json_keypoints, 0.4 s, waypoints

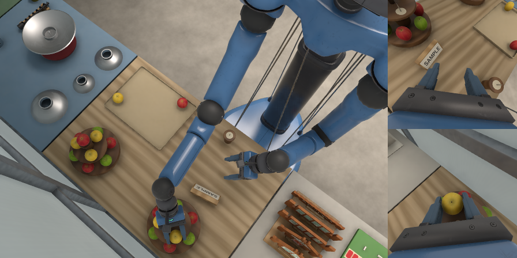R 781 -7 125, 41 54 -73, 79 -61 0, 47. L 460 -9 125, 38 -55 -74, -82 -57 0, 61. Base. Camera 760 61 1373, -26 -21 -94, -62 78 0
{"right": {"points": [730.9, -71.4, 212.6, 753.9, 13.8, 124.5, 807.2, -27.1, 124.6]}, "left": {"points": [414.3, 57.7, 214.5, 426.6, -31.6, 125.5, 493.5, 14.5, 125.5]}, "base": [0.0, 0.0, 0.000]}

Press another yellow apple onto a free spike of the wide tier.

{"right": {"points": [730.1, -71.1, 202.1, 748.2, 18.8, 114.7, 812.6, -30.6, 114.9]}, "left": {"points": [414.0, 57.8, 214.5, 426.3, -31.6, 125.5, 493.2, 14.6, 125.5]}, "base": [0.1, 0.0, 0.000]}
